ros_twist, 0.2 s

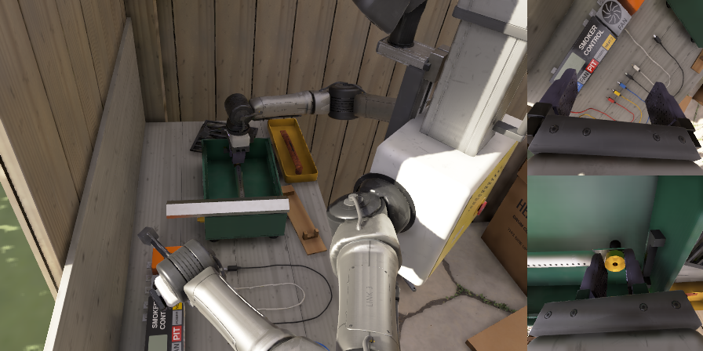R 584 -6 87, 0 1 -100, 85 -53 0, 26. L 240 484 249, 40 -23 -89, -20 -97 16, 94. Base. Camera -161 768 965, 47 -58 -66, -74 -67 6

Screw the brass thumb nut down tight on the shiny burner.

right_twist: {linear: {x: 0.000, y: 0.000, z: 0.000}, angular: {x: 0.00, y: 0.00, z: -2.07}}
right_gripper: {position: 0.000}
left_twist: {linear: {x: 0.000, y: 0.000, z: 0.000}, angular: {x: 0.00, y: 0.00, z: 0.00}}
left_gripper: {position: 0.094}
cmd_vel: {linear: {x: 0.000, y: 0.000}, angular: {z: 0.00}}
